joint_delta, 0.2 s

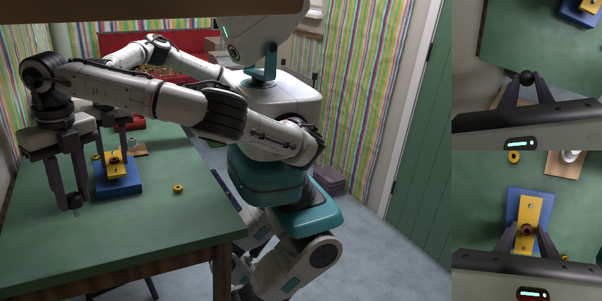R joints 117 11 -104 75 -62 89 -34, 488 -26 69, 0 0 -100, -100 -9 0, 48. L joints 125 29 -115 59 119 -100 -31, 559 261 145, 0 -1 -100, -83 -55 0, 35. Torso joints 214. Base. Camera 429 913 561, -25 -85 -46, -96 27 1

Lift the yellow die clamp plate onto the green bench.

R515497512484510522494490 L501501500501500500501489 B500500500
